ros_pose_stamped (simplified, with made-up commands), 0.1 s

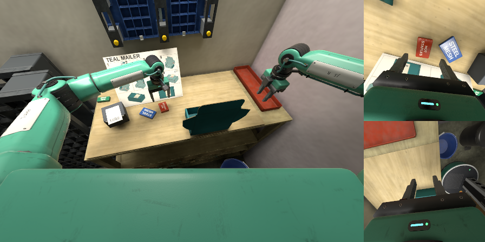R 576 -419 194, 1 0 -100, -98 -19 -1, 45. L 641 123 114, 0 0 -100, -37 93 0, 86. Base. Head 0 57. Camera 126 -2 658, 54 0 -84, 0 -100 0
right_pose: {position: {x: 0.5764, y: -0.4191, z: 0.1939}, orientation: {x: -0.772, y: 0.636, z: -0.003, w: 0.002}}
right_gripper: {position: 0.0446}
left_pose: {position: {x: 0.6412, y: 0.1231, z: 0.1138}, orientation: {x: -0.187, y: 0.982, z: 0.001, w: 0.000}}
left_gripper: {position: 0.0858}
base: {forward: 0.0000, left: 0.0000, turn_left: 0.000}
head: {pan: -0.003, tilt: 0.999}

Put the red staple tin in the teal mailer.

right_pose: {position: {x: 0.5767, y: -0.4188, z: 0.1939}, orientation: {x: -0.772, y: 0.636, z: -0.003, w: 0.002}}
left_pose: {position: {x: 0.6402, y: 0.1217, z: 0.1029}, orientation: {x: -0.188, y: 0.982, z: 0.001, w: 0.000}}
left_gripper: {position: 0.0818}
